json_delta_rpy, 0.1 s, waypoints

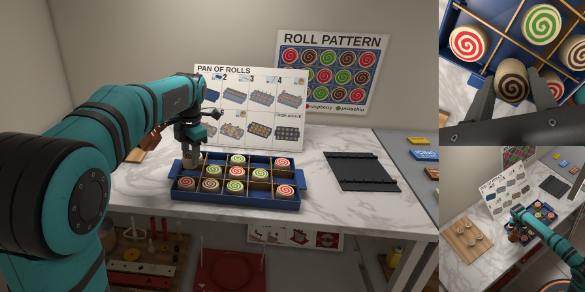R 628 -79 76, 0 0 -100, -74 -67 0, 42. Base. Camera -149 -205 599, 85 4 -52, 6 -100 2

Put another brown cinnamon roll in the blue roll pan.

{"arm": {"position": {"x": 0.0, "y": 0.0, "z": -42.0}, "rotation": {"roll": -0.4, "pitch": 0.0, "yaw": 0.1}, "grip": 0.37}, "base": {"forward": 0.0, "left": -0.1, "turn_left": 0.0}}
